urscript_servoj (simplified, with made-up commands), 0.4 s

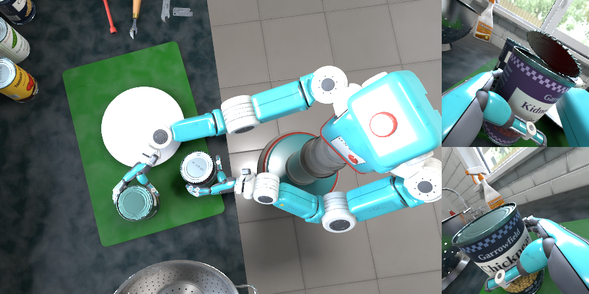R joints 70 26 12 32 69 -51 13, 552 -272 79, 53 82 -19, 84 -54 0, 63, tips 10 -18 75, 14 80 75, 3 81 76, -8 81 74, -19 78 60. L joints 54 -10 -55 79 11 -33 109, 391 -218 70, 3 -99 -14, -100 -3 0, 63, tips 10 20 74, 14 -81 75, 3 -82 75, -8 -82 73, -19 -79 59. Torso joints 380. Camera 427 -112 1010, -12 -12 -99, -73 69 0
right: servoj([1.2208, 0.4451, 0.2150, 0.5544, 1.2047, -0.8943, 0.2356])
right: rq_move(0)
right: set_thumb([0.010, -0.018, 0.075])
right: set_index([0.014, 0.080, 0.075])
right: set_middle([0.003, 0.081, 0.076])
right: set_ring([-0.008, 0.081, 0.074])
right: set_little([-0.019, 0.078, 0.060])
left: servoj([0.9353, -0.1800, -0.9677, 1.3867, 0.1985, -0.5732, 1.9059])
left: rq_move(0)
left: set_thumb([0.010, 0.020, 0.074])
left: set_index([0.014, -0.081, 0.075])
left: set_middle([0.003, -0.082, 0.075])
left: set_ring([-0.008, -0.082, 0.073])
left: set_little([-0.019, -0.079, 0.059])
set_torso([0.380])

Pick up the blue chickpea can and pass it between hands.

right: servoj([1.1546, 0.4325, 0.2131, 0.6794, 1.2284, -0.9938, 0.2711])
right: set_thumb([0.010, -0.019, 0.075])
right: set_index([0.014, 0.081, 0.075])
right: set_middle([0.003, 0.080, 0.077])
right: set_ring([-0.008, 0.082, 0.074])
right: set_little([-0.019, 0.079, 0.060])
left: servoj([0.9905, -0.0042, -1.0298, 1.5501, 0.2025, -0.6113, 2.0600])
left: set_thumb([0.010, 0.021, 0.073])
left: set_index([0.014, -0.083, 0.073])
left: set_middle([0.003, -0.084, 0.074])
left: set_ring([-0.008, -0.084, 0.072])
left: set_little([-0.020, -0.081, 0.058])
